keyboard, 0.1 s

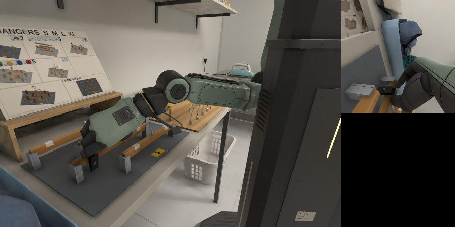R -195 265 424, -66 68 32, -50 -8 -86, 10, tips 20 37 149, 21 79 150, 8 53 79, -13 51 70. Base. Camera 346, 1 36 93, 100 -2 0

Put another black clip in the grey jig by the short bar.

> z8 thumb 0 -1 0
